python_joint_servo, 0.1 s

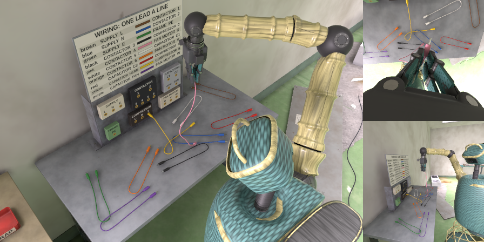R joints 158 38 52 105 -42 -90 65, 592 -176 400, 3 0 -100, -28 -96 -1, 10. Torso joints 458. Base. Camera -189 483 1193, 55 -42 -72, -61 -79 0
arm.servo_j([2.755, 0.665, 0.902, 1.827, -0.736, -1.576, 1.138])
arm.gripper.move(0.010)
torso.move(0.458)
base.move(0.000, 0.000, 0.000)

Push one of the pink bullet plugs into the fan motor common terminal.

arm.servo_j([2.693, 0.700, 0.879, 1.881, -0.808, -1.502, 1.068])
arm.gripper.move(0.000)
